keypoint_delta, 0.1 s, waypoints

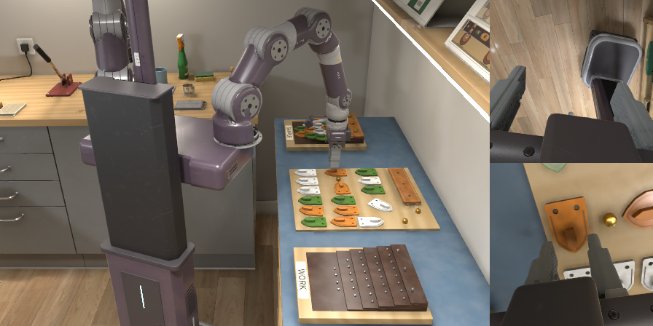R 272 795 1476, -1 100 0, -2 -1 -100, 35. L -440 587 1735, 0 100 0, 92 0 -39, 94. Base. Camera 849, -1 47 88, 100 3 0

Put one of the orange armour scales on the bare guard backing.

R500520502500500490500500510 L500500501 B500500501
